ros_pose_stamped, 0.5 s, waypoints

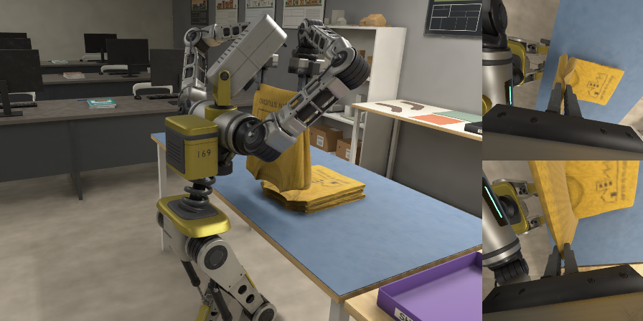R 274 -119 427, -8 0 -100, 100 -1 -8, 8. L 276 120 426, -7 0 -100, 100 -1 -7, 8. Base. Camera -605 -1089 646, 53 79 -32, 84 -55 3
right_pose: {position: {x: 0.2744, y: -0.1193, z: 0.4266}, orientation: {x: -0.709, y: -0.704, z: 0.027, w: 0.027}}
right_gripper: {position: 0.0078}
left_pose: {position: {x: 0.2755, y: 0.1198, z: 0.4262}, orientation: {x: -0.711, y: -0.703, z: 0.025, w: 0.024}}
left_gripper: {position: 0.0078}
base: {forward: 0.0000, left: 0.0000, turn_left: 0.000}

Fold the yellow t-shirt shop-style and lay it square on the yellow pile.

right_pose: {position: {x: 0.2482, y: -0.1186, z: 0.3946}, orientation: {x: -0.708, y: -0.703, z: 0.044, w: 0.045}}
right_gripper: {position: 0.0079}
left_pose: {position: {x: 0.2500, y: 0.1207, z: 0.3943}, orientation: {x: -0.710, y: -0.702, z: 0.045, w: 0.043}}
base: {forward: 0.0000, left: 0.0001, turn_left: 0.000}
